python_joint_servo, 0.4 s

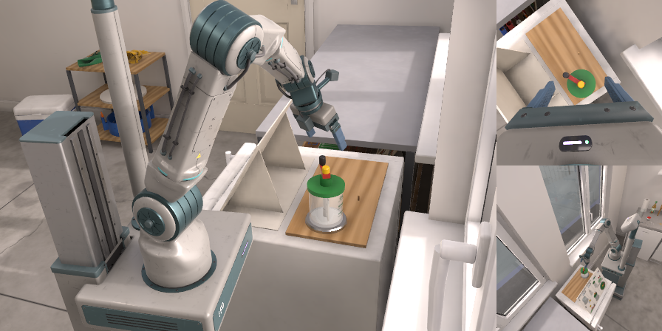R joints 13 23 79 124 130 -34 45, 336 380 272, 26 35 -90, 81 -59 0, 98. Torso joints 549. Base. Camera 477 -793 885, -25 83 -50, 97 24 -8
arm.servo_j([0.230, 0.408, 1.387, 2.163, 2.261, -0.592, 0.787])
arm.gripper.move(0.098)
torso.move(0.549)
base.move(0.000, 0.000, 0.000)

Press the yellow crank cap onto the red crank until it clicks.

arm.servo_j([0.359, 0.403, 1.551, 2.099, 2.363, -0.699, 0.689])
arm.gripper.move(0.110)
